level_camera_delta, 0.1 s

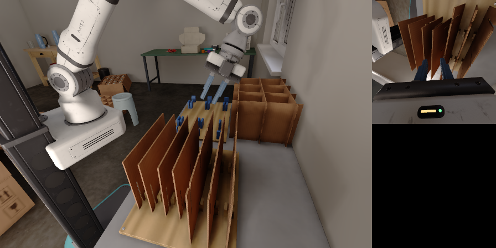R 61 212 505, -45 88 -16, 89 44 -11, 29. Base. Camera 502, -3 52 86, 100 6 0

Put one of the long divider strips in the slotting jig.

R519516464522513486500 B500500500
